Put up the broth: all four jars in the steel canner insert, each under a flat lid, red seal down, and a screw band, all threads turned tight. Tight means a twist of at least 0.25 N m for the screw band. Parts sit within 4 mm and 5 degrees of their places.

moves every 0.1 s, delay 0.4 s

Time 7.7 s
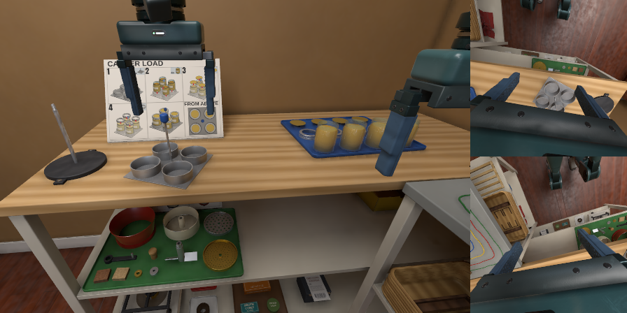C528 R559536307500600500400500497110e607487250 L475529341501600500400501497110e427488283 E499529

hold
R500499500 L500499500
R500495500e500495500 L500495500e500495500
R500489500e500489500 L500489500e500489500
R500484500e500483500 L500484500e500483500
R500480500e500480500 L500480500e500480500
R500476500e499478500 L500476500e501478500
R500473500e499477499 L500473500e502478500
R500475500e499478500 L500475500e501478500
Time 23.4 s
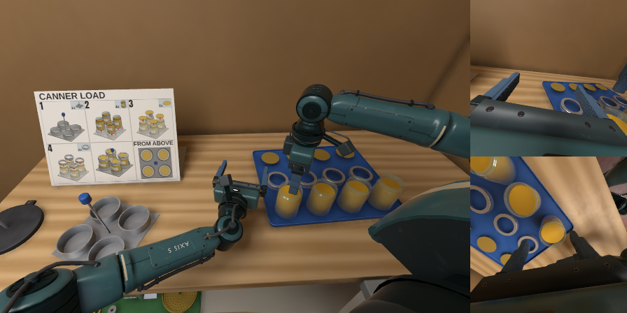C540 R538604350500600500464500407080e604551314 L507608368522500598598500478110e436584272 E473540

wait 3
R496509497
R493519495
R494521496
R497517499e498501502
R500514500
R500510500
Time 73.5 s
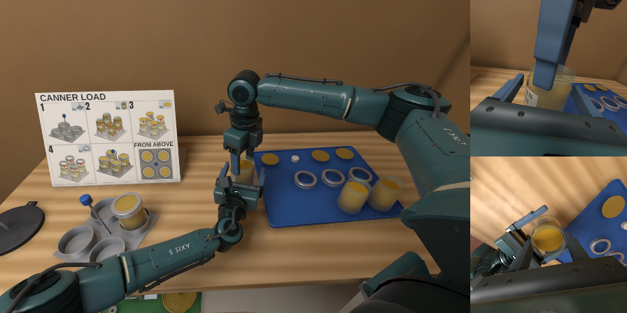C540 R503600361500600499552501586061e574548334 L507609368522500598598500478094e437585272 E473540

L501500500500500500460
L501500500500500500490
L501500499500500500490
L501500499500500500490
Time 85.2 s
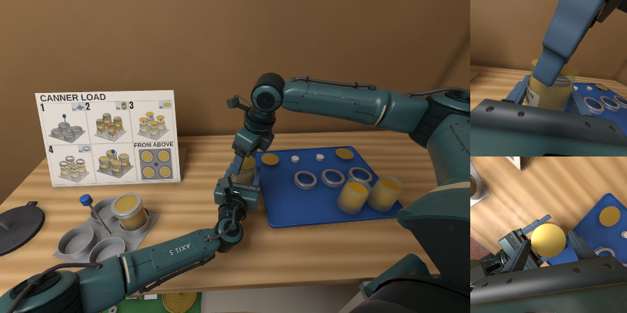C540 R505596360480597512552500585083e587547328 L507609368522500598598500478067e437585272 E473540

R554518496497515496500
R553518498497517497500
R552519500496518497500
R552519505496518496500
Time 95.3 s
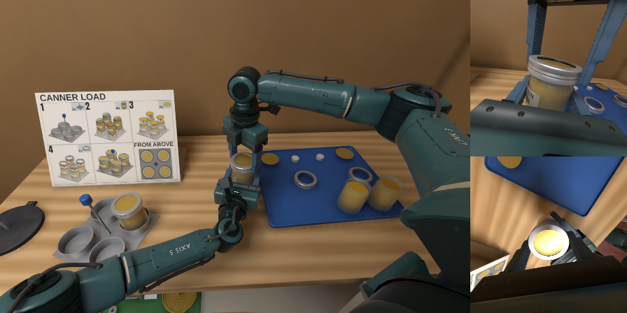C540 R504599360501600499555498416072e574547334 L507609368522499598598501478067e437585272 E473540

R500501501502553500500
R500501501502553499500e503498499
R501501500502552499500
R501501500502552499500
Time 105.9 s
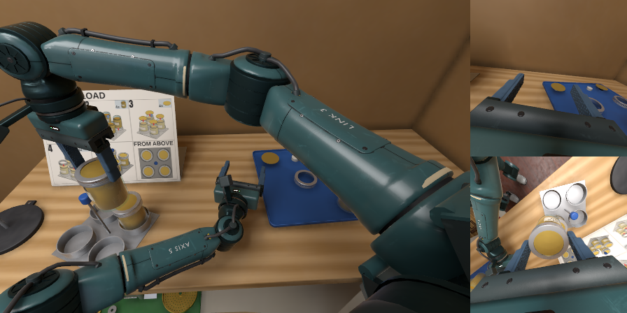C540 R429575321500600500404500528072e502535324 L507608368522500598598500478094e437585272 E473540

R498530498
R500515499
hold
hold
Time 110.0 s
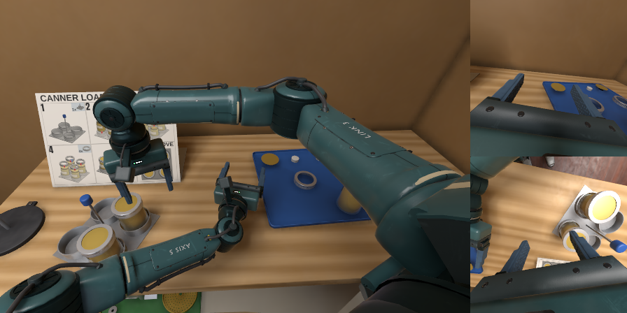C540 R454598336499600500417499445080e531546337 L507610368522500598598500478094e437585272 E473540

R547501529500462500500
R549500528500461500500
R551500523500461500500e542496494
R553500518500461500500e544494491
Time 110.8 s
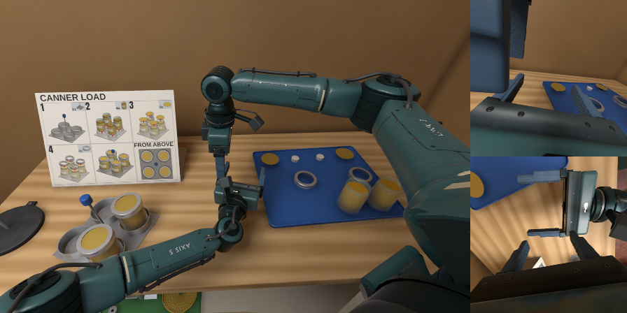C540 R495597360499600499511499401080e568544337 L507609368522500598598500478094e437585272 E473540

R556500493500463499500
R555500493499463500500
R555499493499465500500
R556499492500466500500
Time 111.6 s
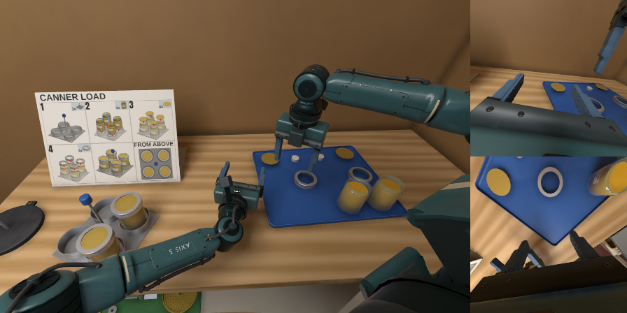C540 R543597358500600500593500463080e605542315 L507609368522500598598500478094e437585272 E473540

R555505493500475500500
R551510493500477499500
R538515494500483499500
R524518496500490500500
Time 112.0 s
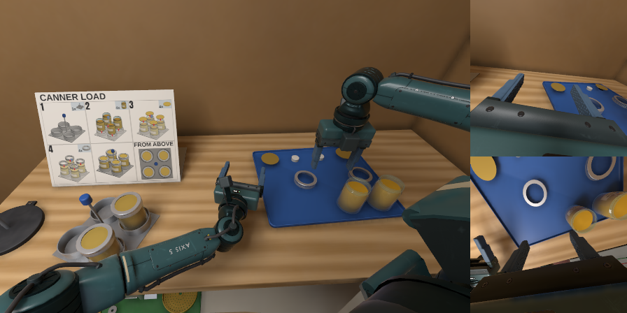C540 R567597355499600500600501507080e617541298 L507609368522500598598500478094e437585272 E473540

R511513499500496500500
hold
R500500500
hold
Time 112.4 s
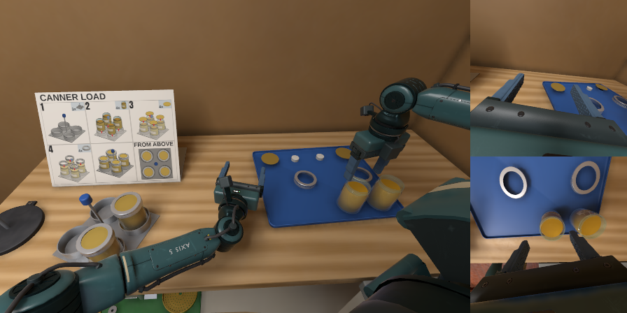C540 R583603353500600500595500531080e621539288 L507609368522500598598500478094e437585272 E473540

hold
hold
R499500501
hold
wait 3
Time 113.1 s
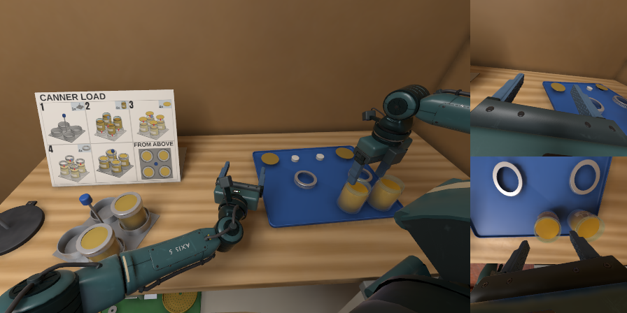C540 R584605353500600500595500532080e621539288 L507609368522500598598500478094e437585272 E473540

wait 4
R499511502
R499521503
R499523503500499499500
R500518501
R500514500
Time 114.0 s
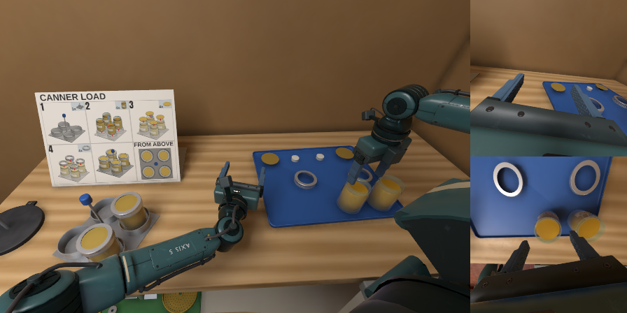C540 R584606354500600500595500532080e621539289 L507608368522500598598500478094e437585272 E473540

R500510500
R500506500
hold
hold
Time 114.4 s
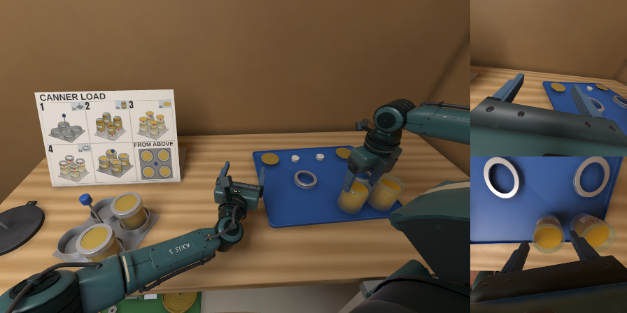C540 R583615354501600500594500533080e620539292 L507609368522500598598500478094e437585272 E473540

hold
R500500500500500500460
R500500500500500500460
R500500500500500500460
R500500500500500500460
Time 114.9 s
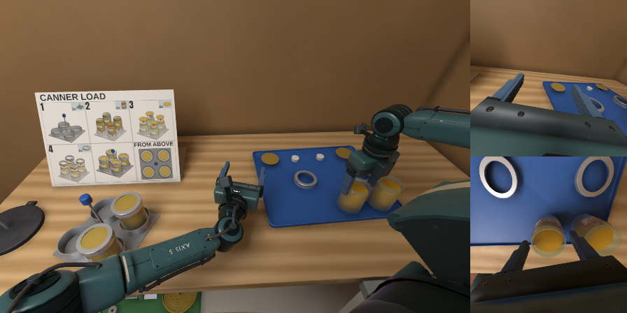C540 R583616354501600500594500533080e620539292 L507609368522500598598500478094e437585272 E473540

R500500500500500500490
R500500500500500500490
R500500500500500500490
hold
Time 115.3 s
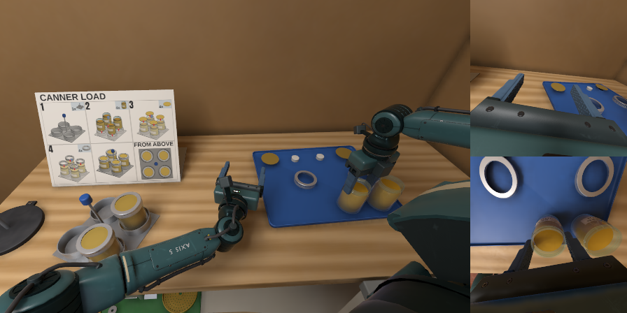C540 R583616354501600500594500533062e620539292 L507609368522500598598500478094e437585272 E473540

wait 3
R499484500e503502495
R498467500500499501500e504501492
R495454501500496501500e503501495
R489451501500493500500
R475458503500491500500
R462467504500490501500
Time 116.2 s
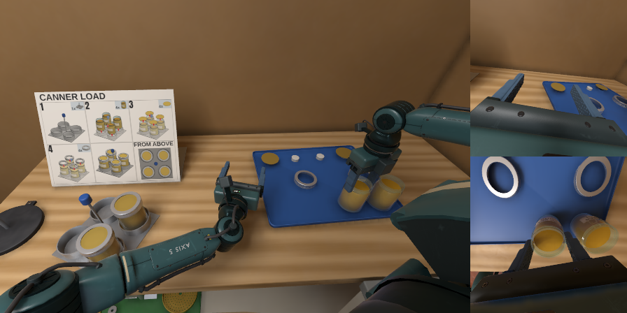C540 R583610354500600500594500533062e620540290 L507608368522500598598500478094e437585272 E473540

R453475505500490501500
R450481505500489500500
R449484505500488500500
R448485505500488501500
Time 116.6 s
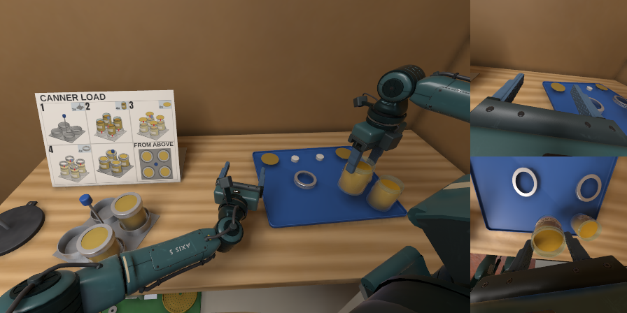C540 R574593355500600500590500545062e619540294 L507609368522500598598500478094e437585272 E473540

R448485505500488501500
R449486505500488500500
R449486505500488500500e467495532
R449486505500488501500e466493530
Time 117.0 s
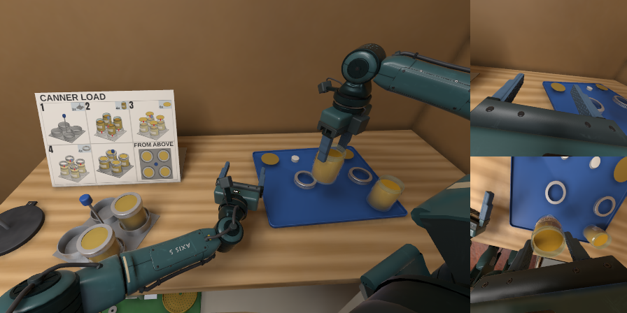C540 R553585357500600500581500559062e610541309 L507609368522500598598500478094e437585272 E473540

R449485505500488501500e462493529
R449487504500488500500e459493527
R448490504501490500500
R451496504501491501500
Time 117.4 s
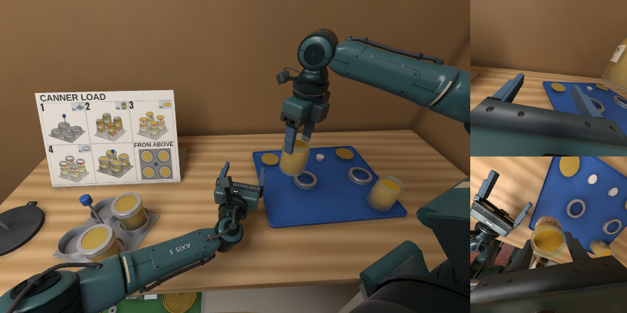C540 R531580359500600500569500572062e596539323 L507609368522500598598500478094e437585272 E473540

R463514503500492501500
R478532502500494500500
R491541501500497500500
R498539500
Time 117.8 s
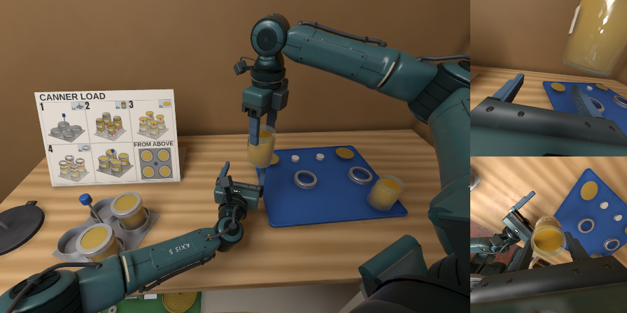C540 R510575360500600500557500582062e579536333 L507608368521500598598500479094e437585272 E473540

R501532499
R501523499
R501517500
R501512500e500500500
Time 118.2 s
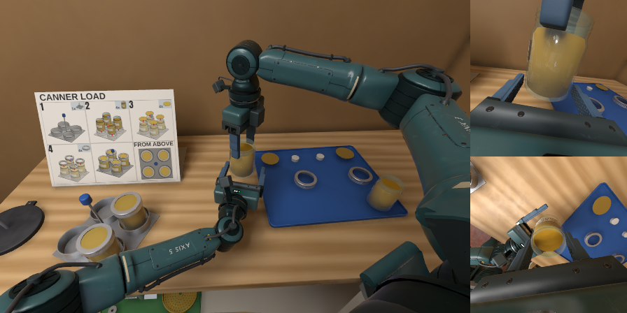C540 R503591361500600500552500585062e574543335 L507608368522500598598500478094e437585272 E473540

R501506500e500499500
hold
hold
hold
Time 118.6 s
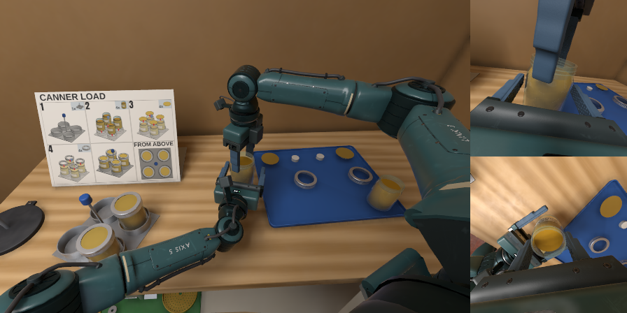C540 R503599361500600500552500585062e574545335 L507609368522500598598500478094e437585272 E473540

hold
hold
R500499499
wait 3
L500500500500500500460
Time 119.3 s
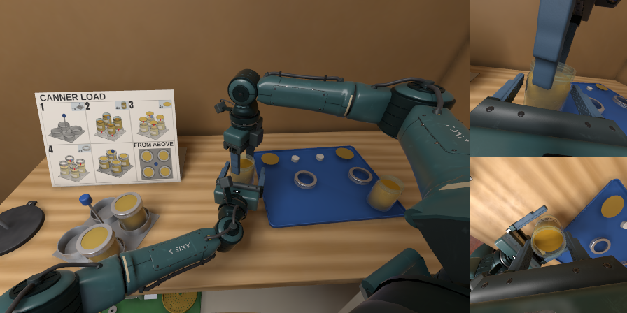C540 R503600361500600500552500585062e575546335 L507609368522500598598500478094e437585272 E473540

L500500500500500500460
L500500500500500500460
L500499499500500500460
L500499499500500500460
R499498500 L501499499500500500490
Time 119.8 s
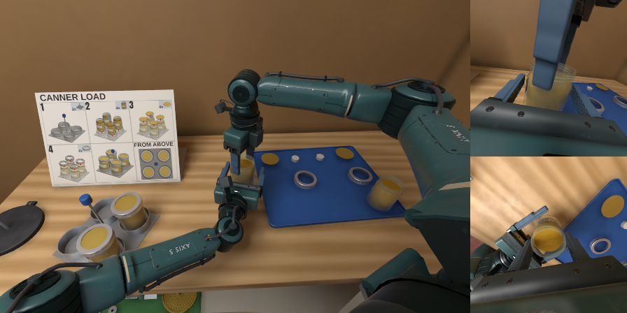C540 R503600360500600500552500585062e575546334 L507609368522500598598500478081e437585272 E473540

L502499499500500500490
L502500499500501500490
hold
hold
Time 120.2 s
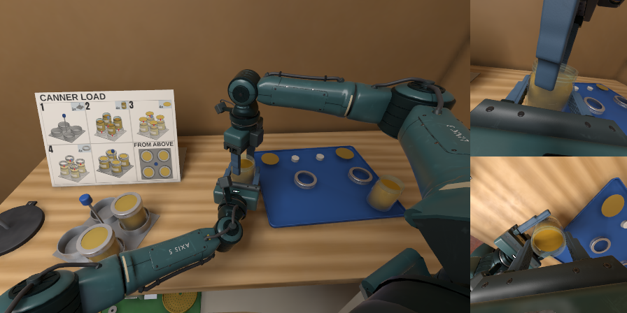C540 R504600360500600500552500585062e575546335 L506609368521500598598500479067e437585272 E473540

L501500499500500500500
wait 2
R499500500501499501517
hold
R500500500500500500500
R500500500
hold
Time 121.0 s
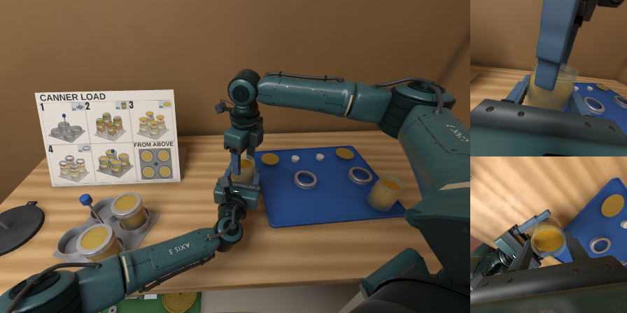C540 R504600360500600500552500585062e575546334 L506609368521500598598500479067e437585272 E473540

hold
hold
hold
R500483500
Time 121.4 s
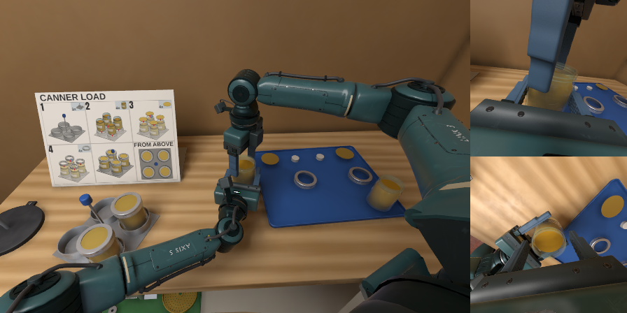C540 R503600360500600500552500586079e575546335 L507609368522500598598500478067e437585272 E473540

R502468501500501500500 L500499500
R512465505501505502500
R525474510502509503500
R537489517503512504500
R544504520503514503500
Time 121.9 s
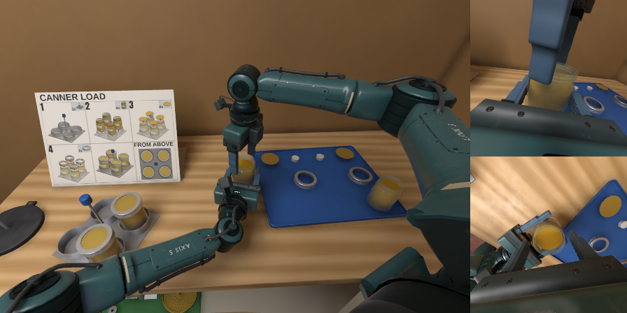C540 R504593361500600500552500585079e575543335 L507609368521500598598500479067e437585272 E473540

R547513522504515503500e534502480
R547515522505516504500e533501478 L500499500
R547516521505517504500e530501478
R548516521506518503500
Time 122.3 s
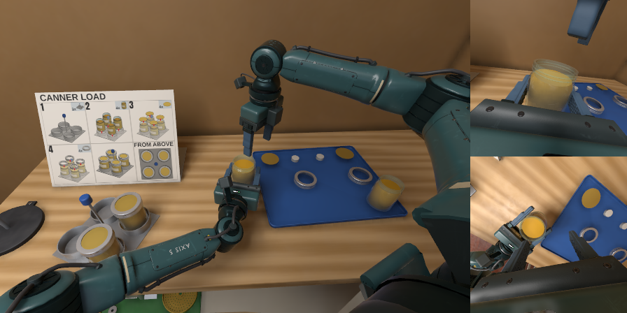C540 R518588367495600504566500575079e586542329 L507609368522500598598500478067e437585272 E473540

R548515522506519503500
R548515522506519503500
R548515523507519503500
R548514522507519502500
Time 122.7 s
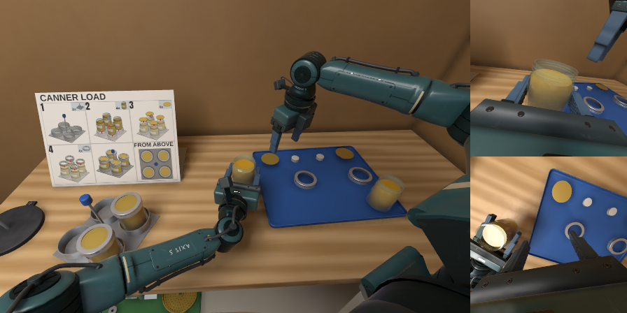C540 R537595377491599513582500557079e599543320 L507609368522500598598500478067e437585272 E473540

R549514522507519502500
R549514522507518501500
R549515522507517500500
R548515521507517500500
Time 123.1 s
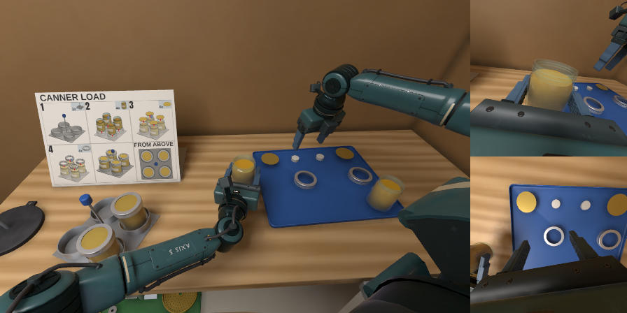C540 R557601387492597524595500532079e607544313 L507609368522500598598500478067e437585272 E473540

R548515521507516500500
R548516520507515499500
R546520519506514499500
R541524518505512499500
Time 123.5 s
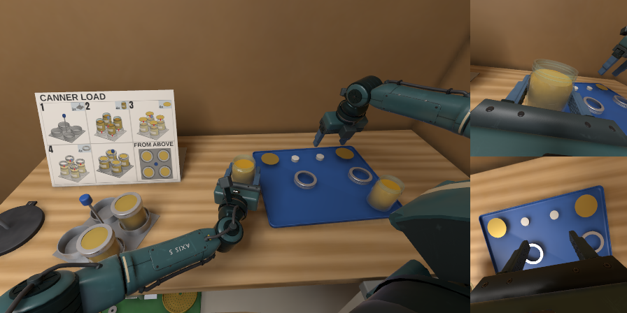C540 R578608397498594535600500506079e609544309 L507609368522500598598500478067e437585272 E473540

R529525513503508499500
R517522507502505499500
R507513503
hold
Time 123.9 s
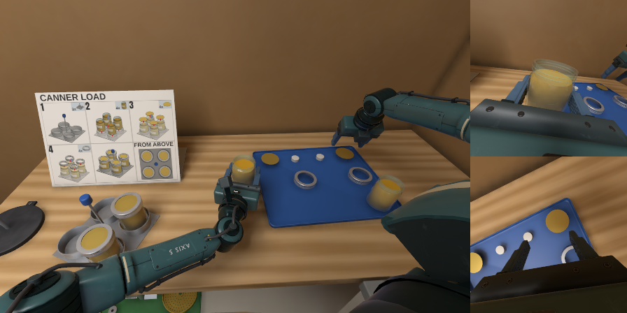C540 R597616405506591542599501485079e608546311 L507609368521500598598500479067e437585272 E473540

hold
R499500500
hold
hold
